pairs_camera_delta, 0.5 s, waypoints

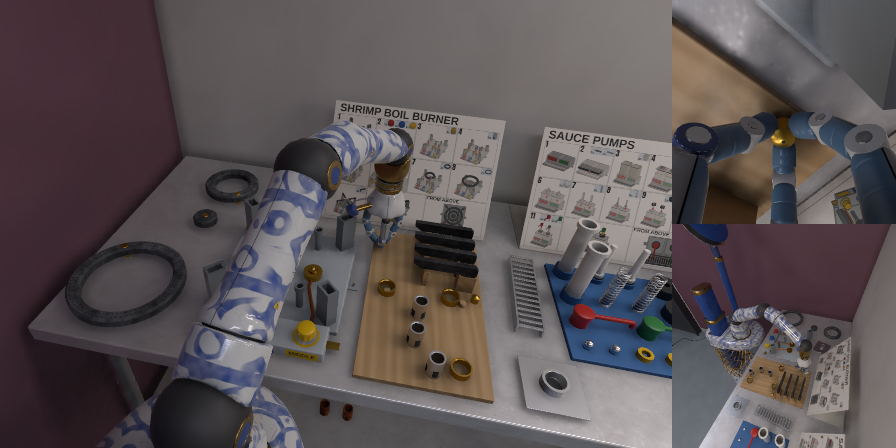R 107 36 1037, -5 78 63, 3 -63 78, 11, tips 0 -14 146, 11 6 146, -12 7 146. Base. Camera 701, 6 -78 -62

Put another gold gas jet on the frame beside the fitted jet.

position x=+2 y=-3 z=-73 rotation rx=+1.4 ry=-24.1 rz=-19.3 grip=-11 thumb thumb_x=+0 thumb_y=+13 thumb_z=-7 index index_x=-16 index_y=-9 index_z=-10 middle middle_x=+16 middle_y=-9 middle_z=-9 | base forward=+0 left=+1 turn_left=+0.0
